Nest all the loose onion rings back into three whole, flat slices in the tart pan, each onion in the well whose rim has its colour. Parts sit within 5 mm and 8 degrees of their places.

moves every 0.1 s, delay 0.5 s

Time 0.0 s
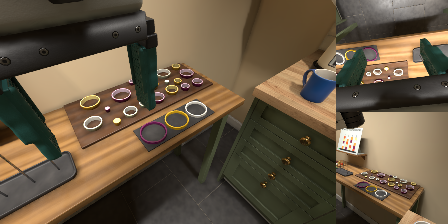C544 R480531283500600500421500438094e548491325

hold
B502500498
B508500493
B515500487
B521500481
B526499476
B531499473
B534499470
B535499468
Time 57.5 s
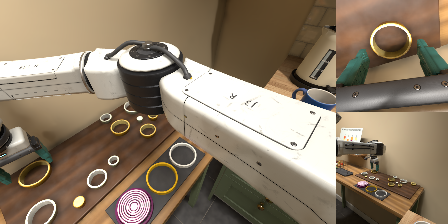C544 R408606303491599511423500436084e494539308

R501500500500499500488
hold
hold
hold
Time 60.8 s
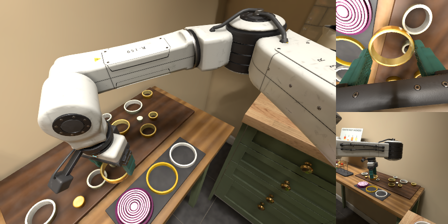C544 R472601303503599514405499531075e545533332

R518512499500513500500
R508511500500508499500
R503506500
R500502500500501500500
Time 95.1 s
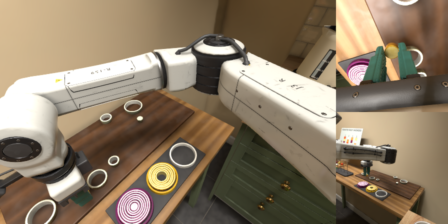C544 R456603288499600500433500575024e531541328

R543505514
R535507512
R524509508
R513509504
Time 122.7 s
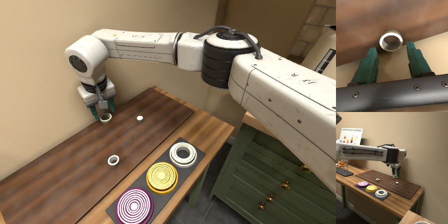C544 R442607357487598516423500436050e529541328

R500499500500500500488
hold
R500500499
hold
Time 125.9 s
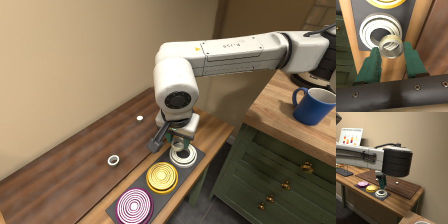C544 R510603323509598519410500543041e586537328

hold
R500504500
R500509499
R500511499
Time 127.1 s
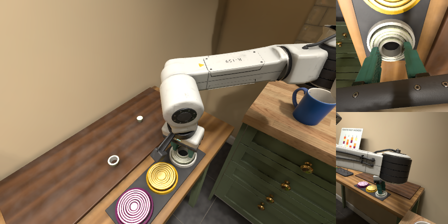C544 R512610322510598519412500548045e586541327

R495482499500500500494
R481480496
R466484494499499500500e464499510
R455491493497500501500
R451496492496500502500
R450499491495500503500
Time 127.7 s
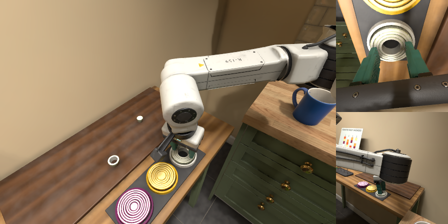C544 R512608322510598519412500548046e586538328

R449499491495500504500
R449500492494500504500
R450502492494500504500
R457504493494500504500
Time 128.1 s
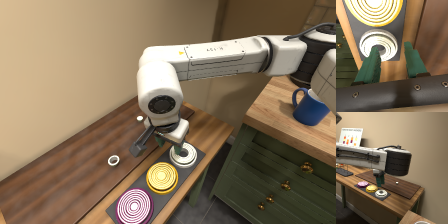C544 R497603319509598516412501548040e568539332

R464505493495500504500
R476506496497500503500
R486507497498500502500
R494505499
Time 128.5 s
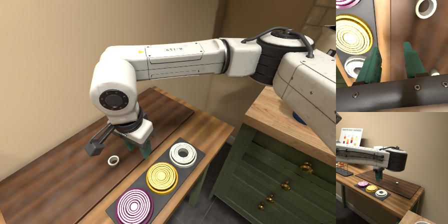C544 R475603315505600507412501548040e550542332

hold
hold
hold
R500505500
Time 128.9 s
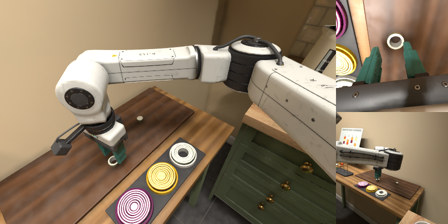C544 R462605312501600501412500548040e541545330

R500510500
R500511500e499511498
R500509500e501508499
Re499505499
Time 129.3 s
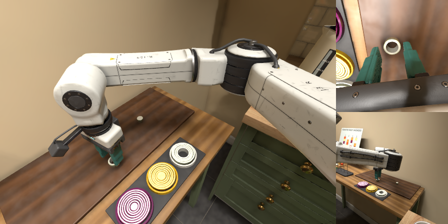C544 R461606312500600500412500548040e541546330

hold
hold
R500500500500499500488
hold
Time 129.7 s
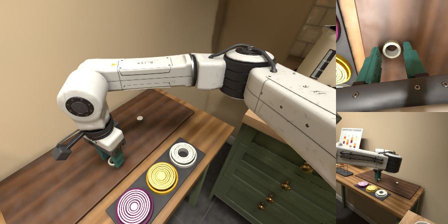C544 R461610312500600500412500548040e541549330

R500501500
hold
hold
hold
hold
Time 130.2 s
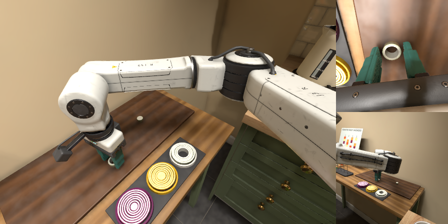C544 R461611312500600500412500547040e541550330

hold
hold
hold
hold
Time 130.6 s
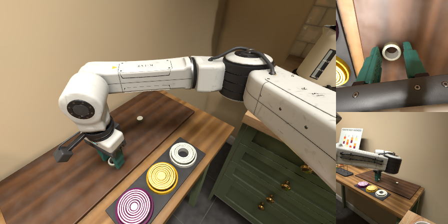C544 R461611312500600500412500547040e541550330

hold
R501490500
R504480500
R517478502
R533482504
R545488507
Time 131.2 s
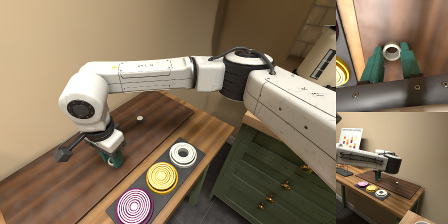C544 R461611312500600500412500547031e541550330

R550494507
R551498507
R552500507
R552501507
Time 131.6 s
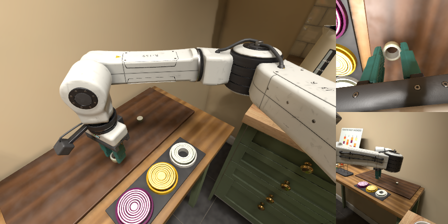C544 R468603313500600500412500547031e548545331

R551503507e552503487
R544505506e545505486
R536508505
R524510504
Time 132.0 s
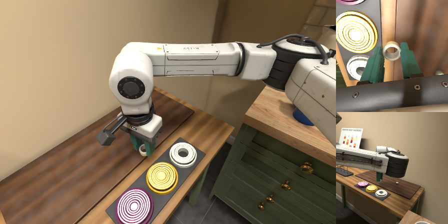C544 R489601317500600500412499547031e571544331

R513510502
R505506500
R501502500
hold
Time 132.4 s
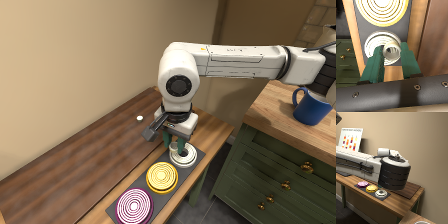C544 R508603320500600500412500547031e590545325

hold
R500504500
R500509499
R500510499
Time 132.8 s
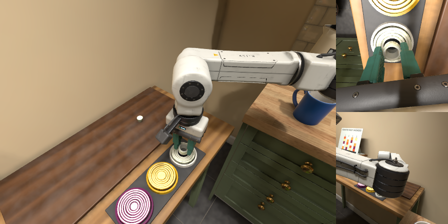C544 R512606320500600500412500547031e594547324

R500509500500501500510
R500506500500501500505
hold
R500500500
hold
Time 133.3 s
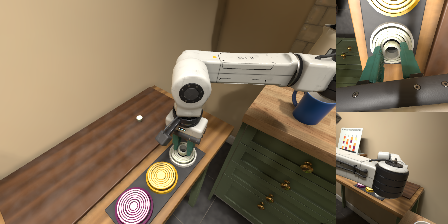C544 R512609320500600500412500547031e594548324

hold
hold
hold
hold
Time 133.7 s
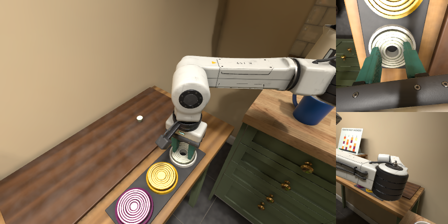C544 R512611320500600500412500548041e594549323

hold
hold
R500501499
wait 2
R499492500
R496483503500500500495
R487480513
R476484523
R468490530e468496512
R465495533
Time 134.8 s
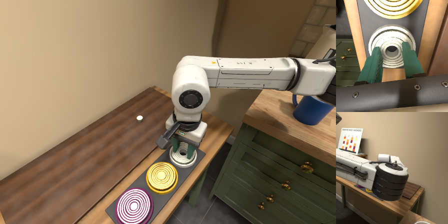C544 R512611320500600500412500548036e594548324

R464499534
R463500534
R463500535
R464501534
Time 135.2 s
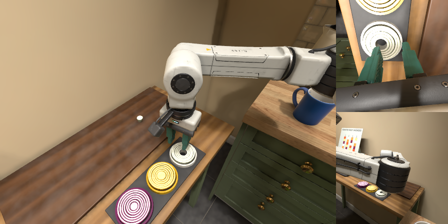C544 R504603327500600500412500548031e584544328

R469503530
R474504525
R482505518
R489505511
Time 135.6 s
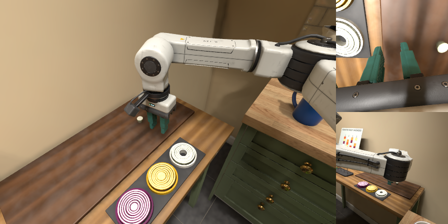C544 R488603341500600499412501548031e568544331

R495504506
hold
hold
hold
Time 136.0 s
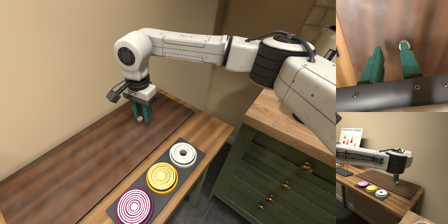C544 R476605353500600500412501548031e554543332

R501505500
R501510500
R500512499
R500509499
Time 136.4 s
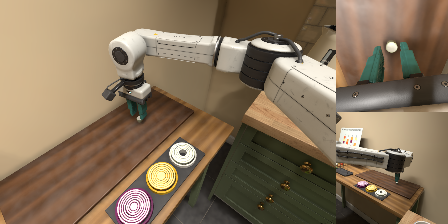C544 R474606355500600500412500548031e553544332

R500505500
hold
hold
R500500500500500500487
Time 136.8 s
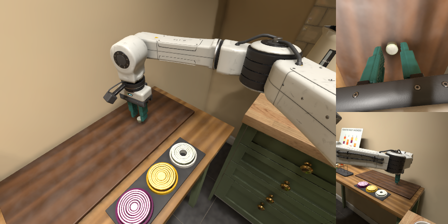C544 R474610355500600500412500548031e553546331

hold
hold
hold
hold
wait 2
